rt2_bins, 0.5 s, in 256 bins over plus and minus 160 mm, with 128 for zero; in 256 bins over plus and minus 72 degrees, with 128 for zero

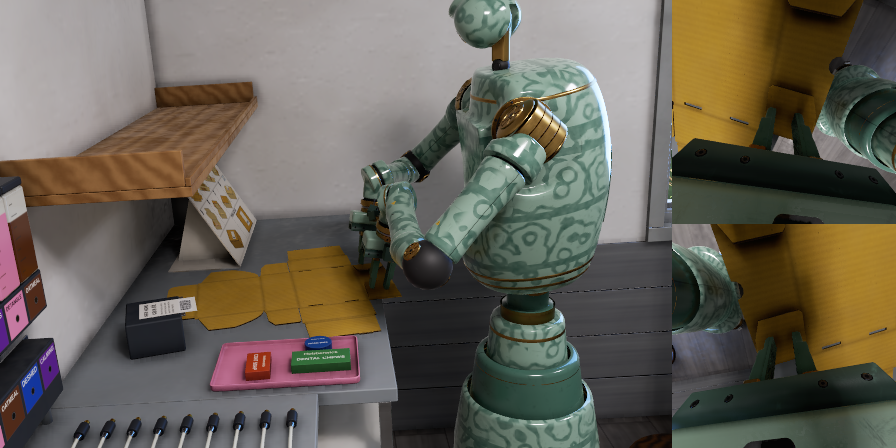R 369 -135 27, 17 17 -97, 97 12 19, 24. L 350 22 26, 22 -11 -97, -96 -17 -20, 24. Base. Camera 422 1560 648, 1 -96 -29, -100 1 -6

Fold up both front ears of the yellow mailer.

0 145 75 152 116 133 128 200 129 183 152 139 136 128 200 128 128 128
